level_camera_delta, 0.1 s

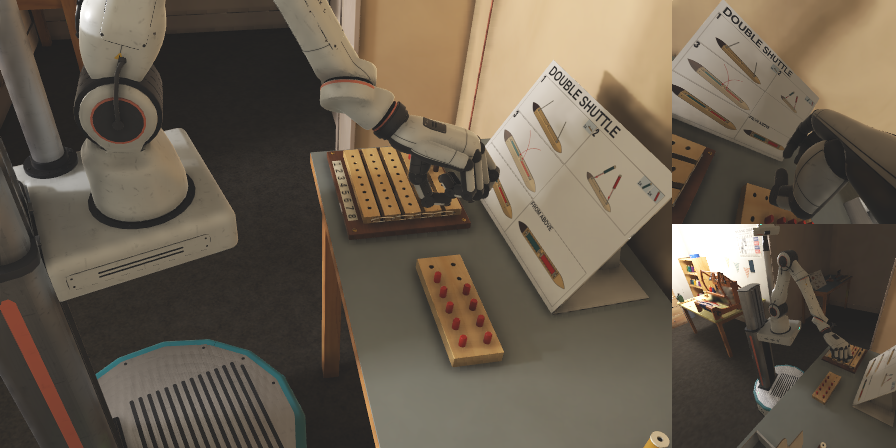R 227 689 850, 27 95 -17, 95 -29 -10, 9, tips 25 45 155, 25 89 157, 9 62 105, -14 57 94, -30 56 85. Camera 834, 1 66 76, 100 -2 0

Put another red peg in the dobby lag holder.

R482517470486509513499t500500500i500500500m500500500r500500500l500500500
